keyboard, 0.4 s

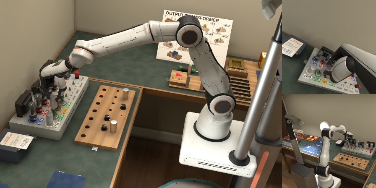R -299 985 1306, -3 100 1, -94 -3 34, 12, tips 21 43 177, 23 87 178, 9 64 89, -14 61 79, -31 59 72. Base. Camera 1152, 5 58 81, 100 -9 0

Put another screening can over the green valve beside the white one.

> f24 x12
